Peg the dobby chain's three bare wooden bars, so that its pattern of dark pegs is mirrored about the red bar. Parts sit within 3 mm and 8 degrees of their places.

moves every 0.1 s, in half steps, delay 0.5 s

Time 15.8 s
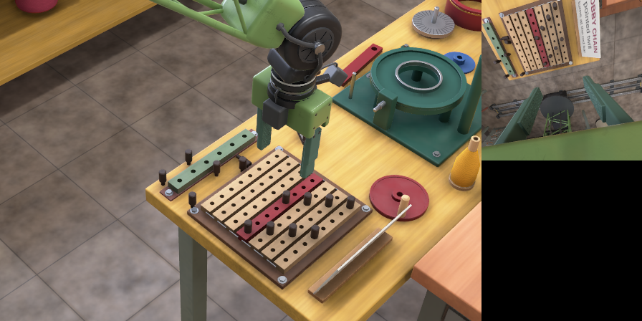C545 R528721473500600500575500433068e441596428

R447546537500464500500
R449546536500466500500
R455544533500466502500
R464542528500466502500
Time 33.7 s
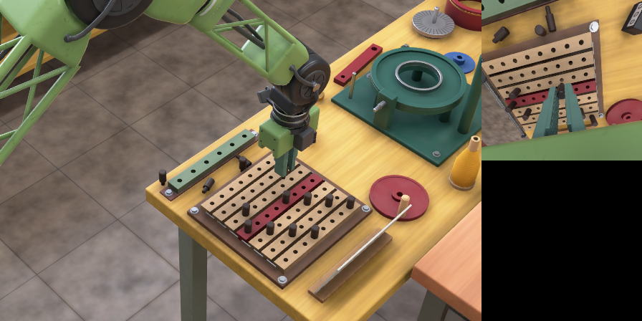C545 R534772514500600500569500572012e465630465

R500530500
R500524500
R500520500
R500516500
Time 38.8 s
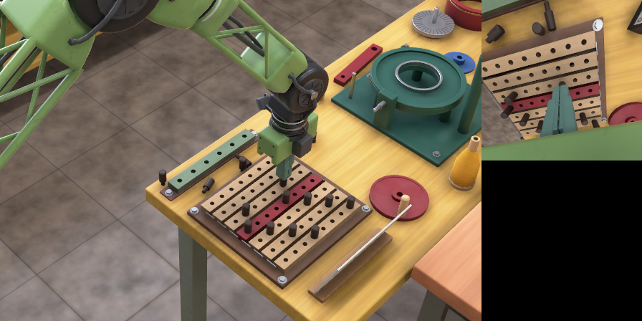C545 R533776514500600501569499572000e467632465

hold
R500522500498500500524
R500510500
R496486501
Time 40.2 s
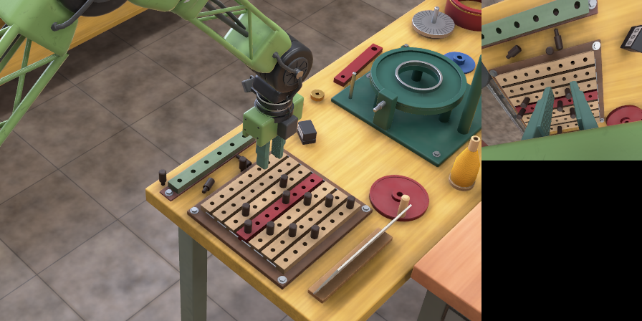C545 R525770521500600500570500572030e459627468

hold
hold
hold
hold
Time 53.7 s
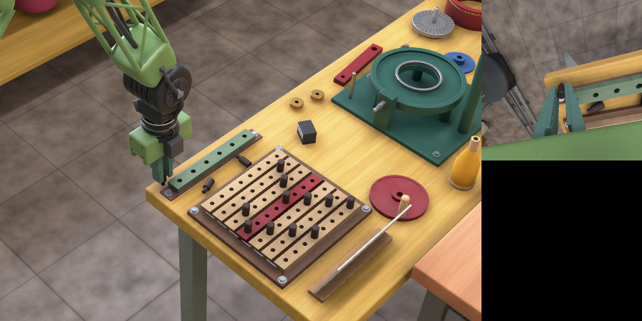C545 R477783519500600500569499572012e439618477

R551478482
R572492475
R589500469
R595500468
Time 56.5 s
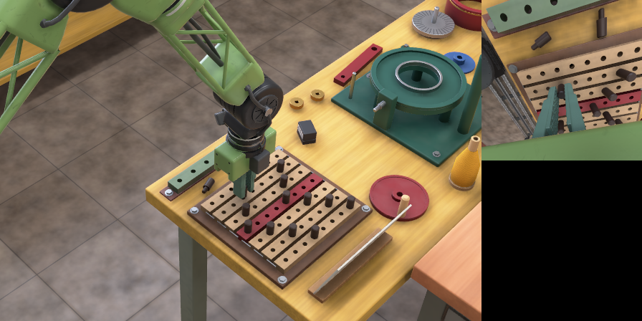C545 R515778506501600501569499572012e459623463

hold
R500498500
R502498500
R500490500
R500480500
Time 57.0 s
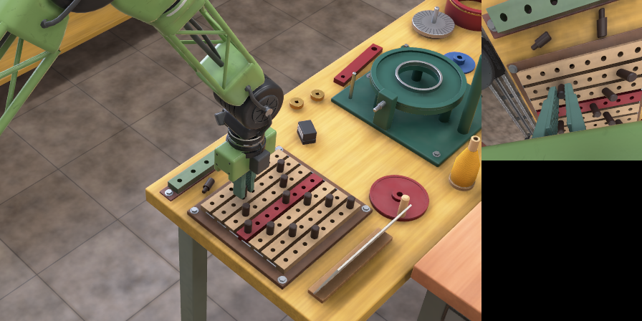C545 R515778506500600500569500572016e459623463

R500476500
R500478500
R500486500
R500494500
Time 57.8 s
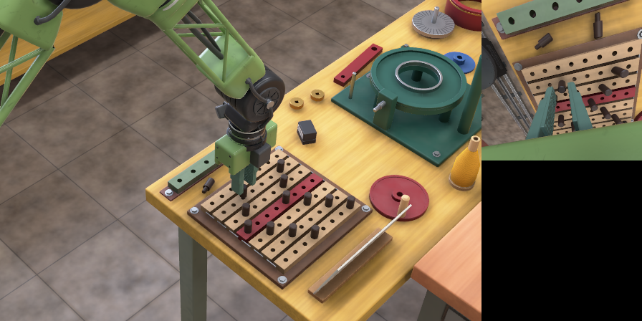C545 R515774506500600500569500572023e457621461

hold
hold
hold
R500504500
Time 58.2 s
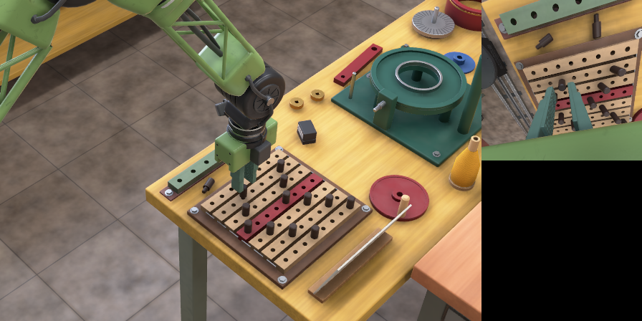C545 R515773506500600500569500572022e456620461

R500512500
R500516500
R500514500
R500512500
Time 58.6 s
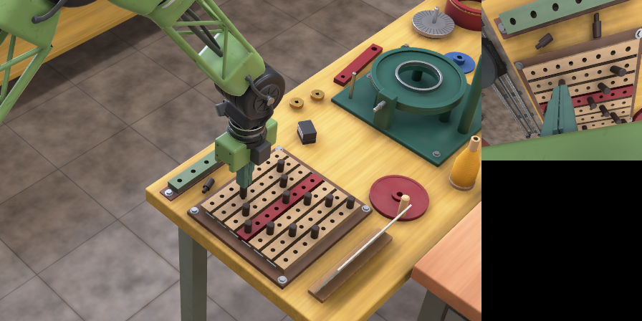C545 R515773506500600500569500572000e456620461

R500516500
R500520500
R500526500
R500530500
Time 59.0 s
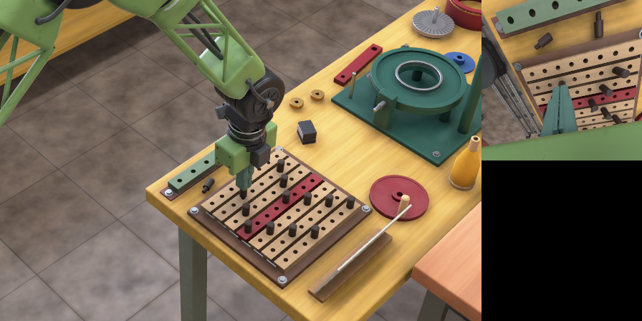C545 R515775506500600500569500572000e457622462

R500534500
R500538500
R498540500
R498544500
R500546500
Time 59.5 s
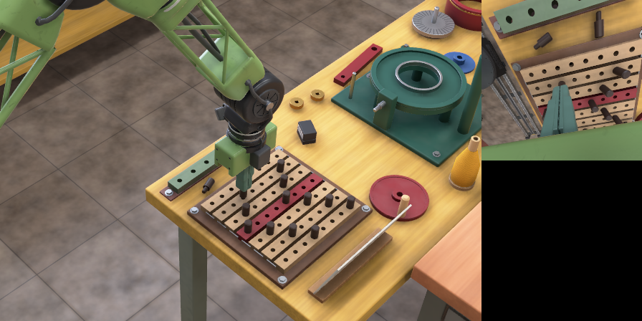C545 R515775506500600500569500572000e458622462

R500544500
hold
hold
R498528500
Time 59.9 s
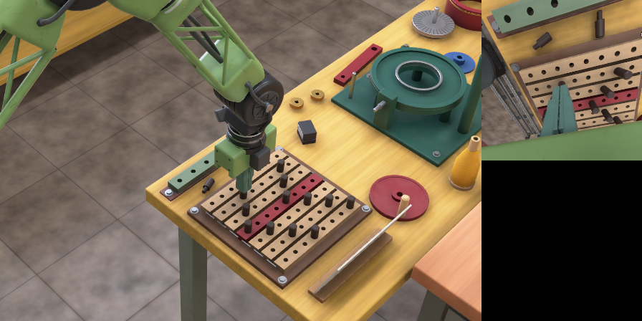C545 R515776506501600500569499572000e458622463

R500514500
R502490502
R507468509
R525466525
R543484542
R557500558
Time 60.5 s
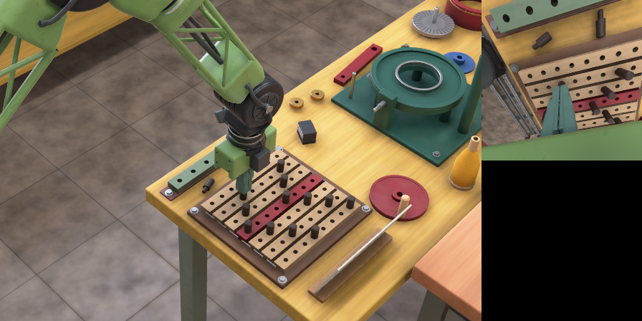C545 R515777506500600500569500572000e458623463

R562500565
R555508556
R538514537
R519518521
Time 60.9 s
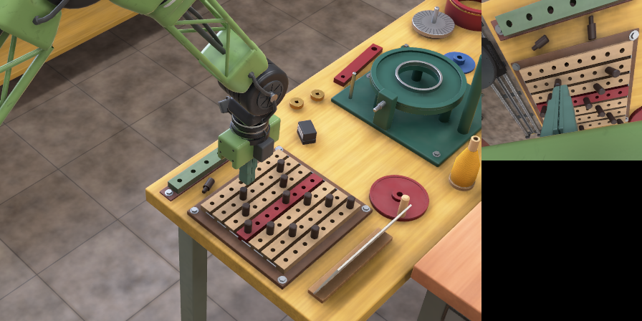C545 R517772509500600500569500572000e457622462

R507524509
R502520502
R500514500
R500512500
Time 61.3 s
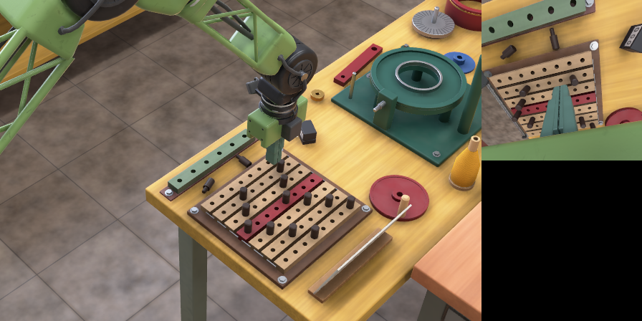C545 R530772521499600499569501572000e463631469

R500512500
R500518500
R500522500
R500526500
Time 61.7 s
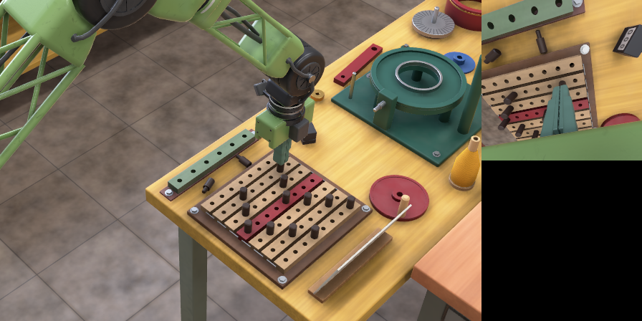C545 R532776524500600500569500572000e466635471

R500530500
R500534500
R500538500
R500544500
R500546500
R500546500
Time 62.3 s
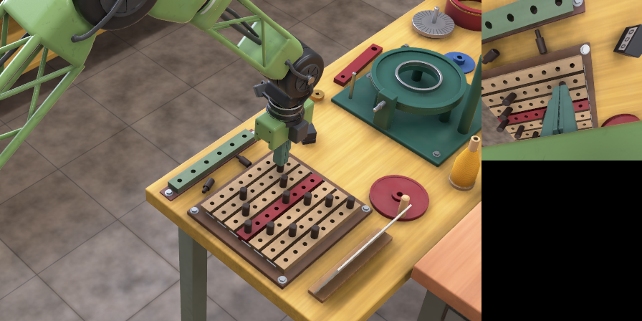C545 R532777524500600500569500572000e466635472

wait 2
R500522500
R500502500500500502515
R500490500500500500500
R500482500502500498500
R497474504504500499500
R493468505506500501500
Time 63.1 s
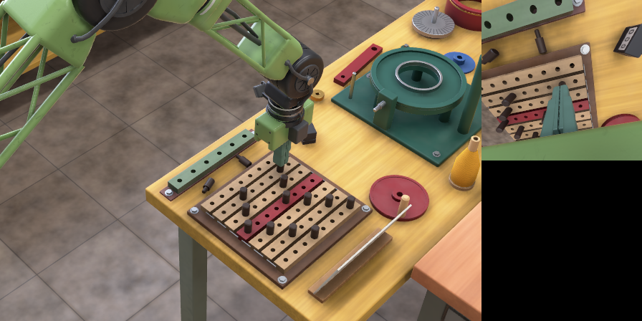C545 R533777524501600500569499572000e466636472

R484472512509500505500
R476480517513500512500
R469490520516500516500
R463496521520502519500
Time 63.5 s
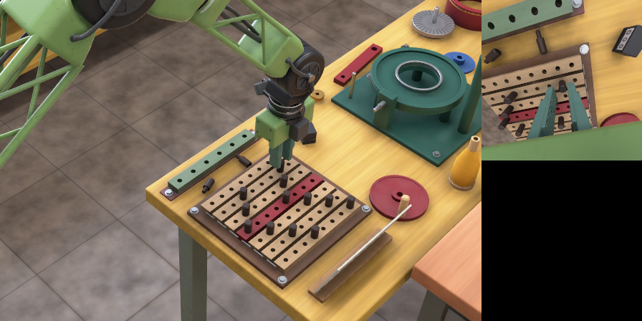C545 R532775524500600501569499572021e465634471

R461498523521502521500
R462500525522502519500
R465506524522502519500
R467512522520502517500
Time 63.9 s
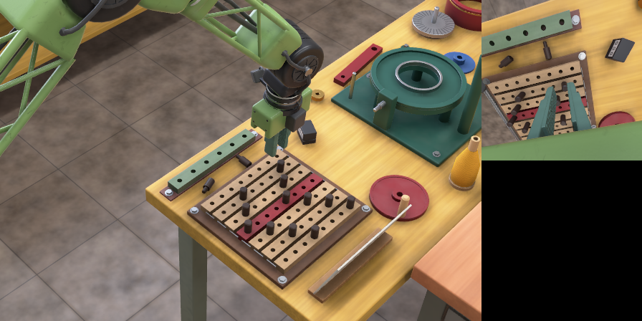C545 R529769527496600507570497572021e463630468

R476528517514502514500
R481536510507500511500
R491542505503500508500
R496540501499500506500
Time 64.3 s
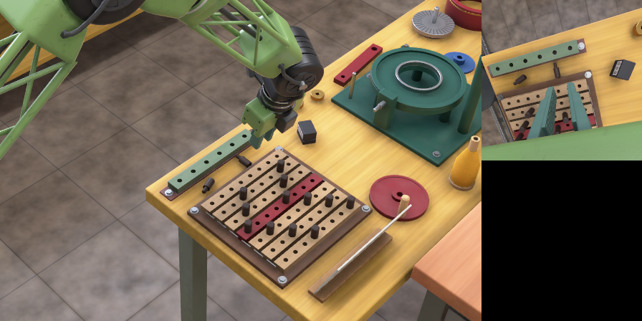C545 R521768532482596522571497570021e464630466

R500530498497500504500
R500522498
hold
R498504500
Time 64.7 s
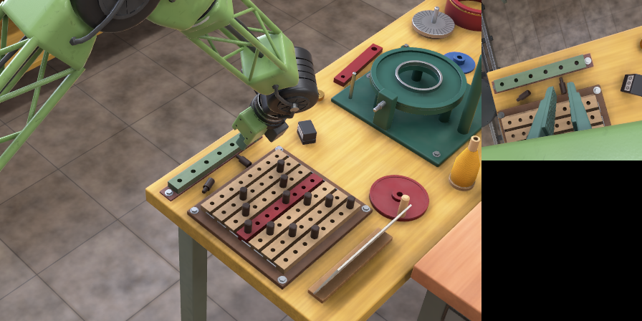C545 R515773536473591532572497569021e467633467

hold
hold
hold
hold
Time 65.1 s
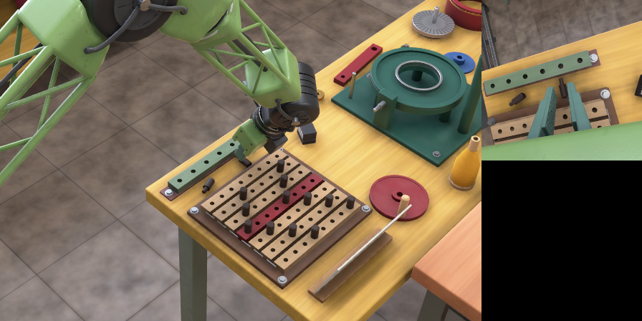C545 R515780536470590532572500569021e470638469

hold
R502506500
R502512500
R502518500
R500520500
R500520500
R500516500
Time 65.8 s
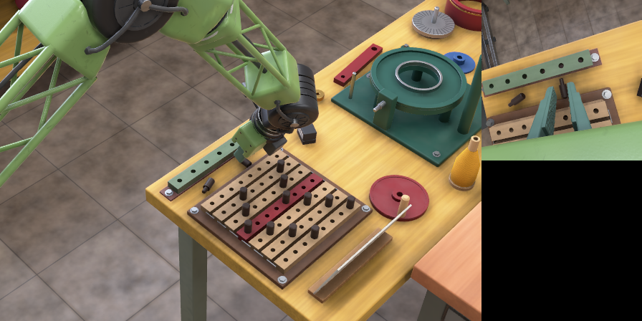C545 R514781536470590532572500569021e470638469

hold
R500502500
R500500500500500500479
hold
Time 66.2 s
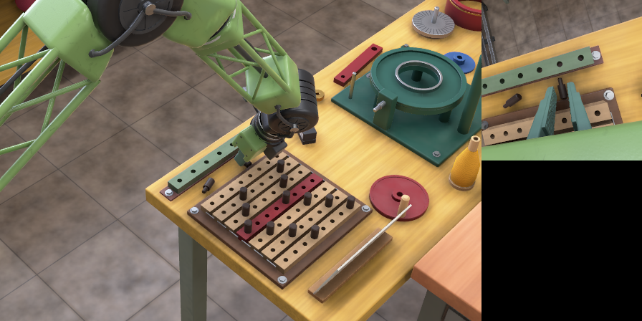C545 R515784536470590532572500569021e472641470

hold
hold
hold
hold
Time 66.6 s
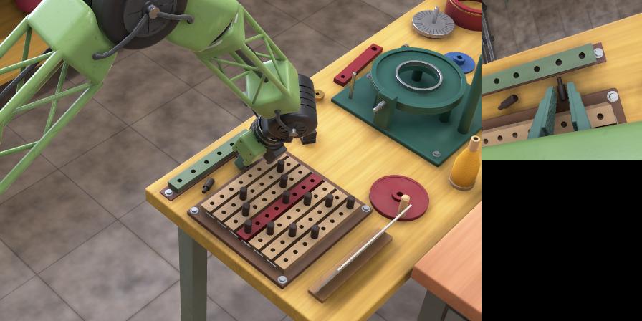C545 R515786536470590532572500569021e473642471

hold
hold
R500488500
R502474500502500498500
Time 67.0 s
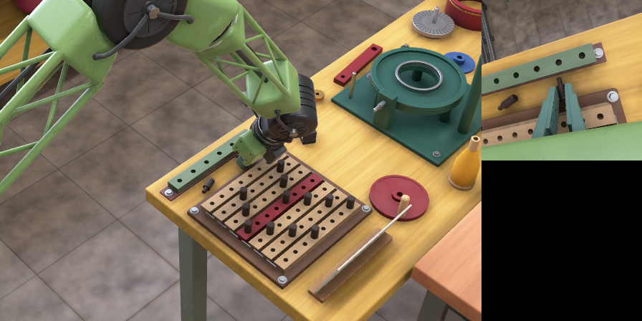C545 R515786536470590532572500569013e473642471

R502460500503500496500
R502456500501500496500
R502460500494498497500
R504470501490496499500
R504488501488496500500
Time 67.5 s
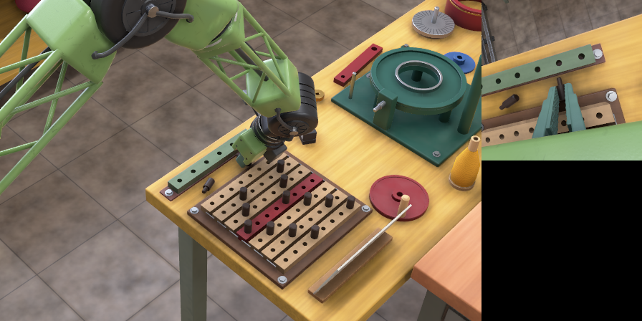C545 R515784536470590532572499569012e472641470

R504498499486496500500
R504502497484496500500
R506502497482498500500
R508502497480498497500
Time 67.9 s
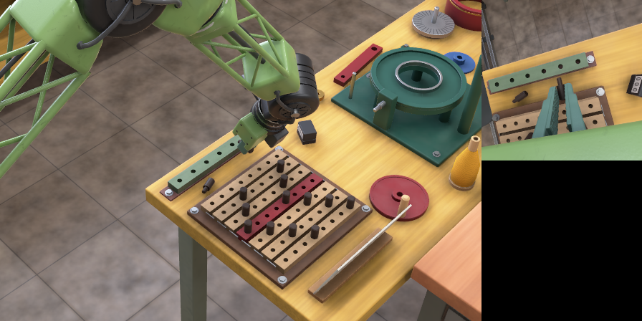C545 R515775536472591530571499570012e468636468

R507502495478496495500
R507500495476496495500
R508500497475498493500
R511502495473500490500
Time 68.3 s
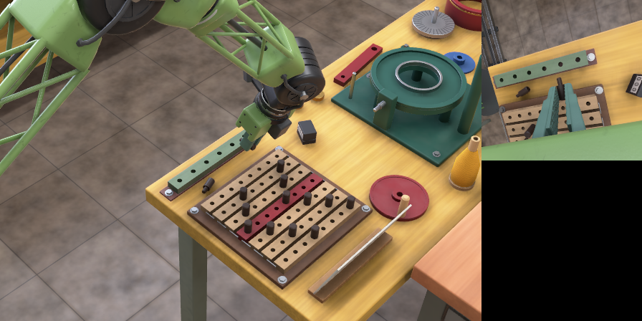C545 R516775535471594519569507572012e467637471

R511500495471500490500
R511502495469500488500
R513502496470500486500
R513498494470500482500
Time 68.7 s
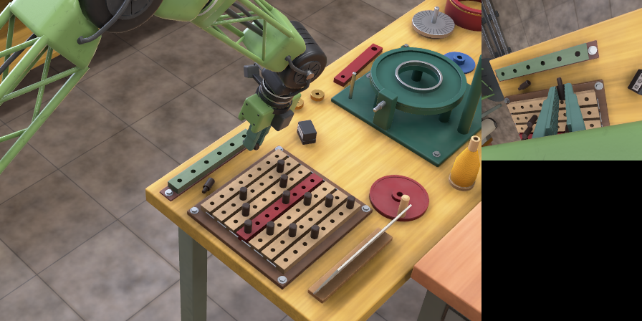C545 R518775534474597502568517571012e466639475

R515498494470500480500
R515498494471500478500
R515496496471502478500
R513496496471502476500
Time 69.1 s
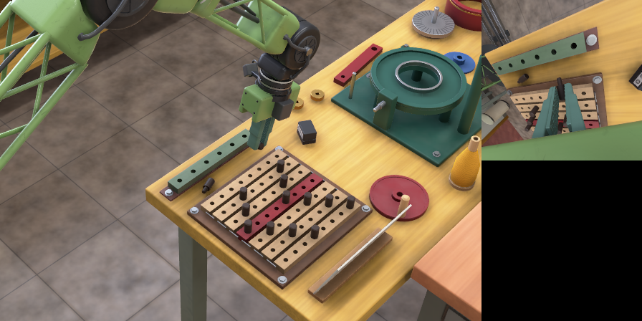C545 R521775533483597481570526566012e464643482

R515496496471500474500
R515494496473500472500
R514494498475500473500
R514494498476500471500
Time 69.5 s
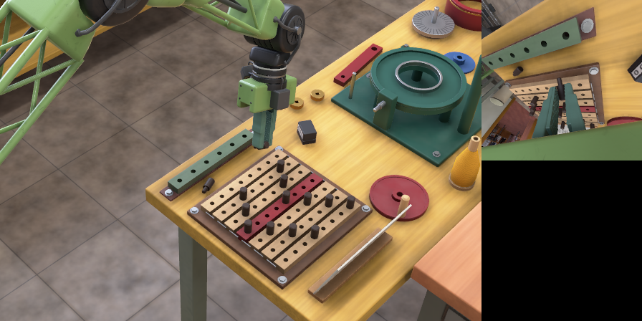C545 R524774532497591460575529560012e461648490

R514496498478500471500
R512494500479498473500
R512492500481498473500
R512494500483498474500
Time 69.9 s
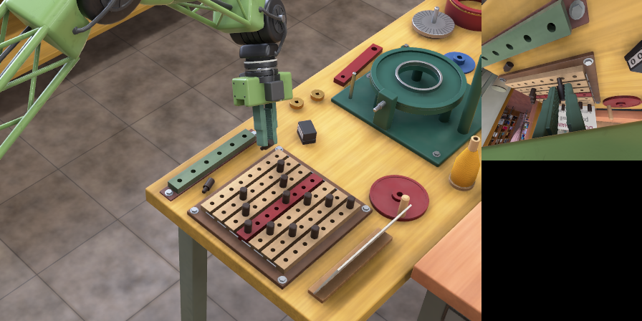C545 R527773531514580442581525553012e458653497

R510494499483498474500
R508494501485498476500
R508494501489496478500
R508496499492496483500
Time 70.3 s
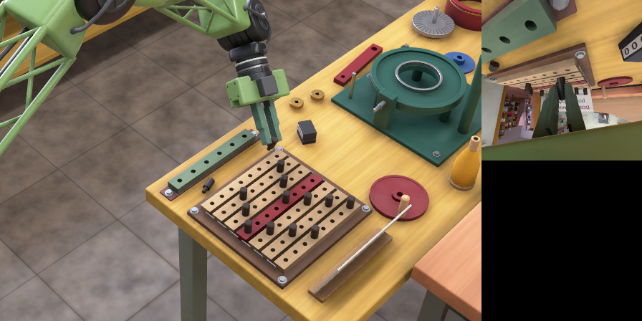C545 R530772531530565430585515550012e455658504

R506498501493498489500
R502502500
R500506500498500498500
hold
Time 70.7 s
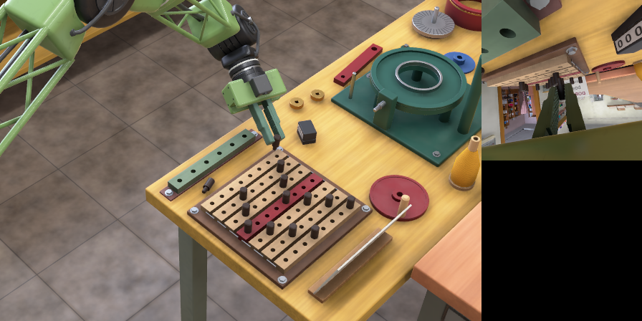C545 R533770531543549424586503551012e453663510

hold
hold
hold
hold
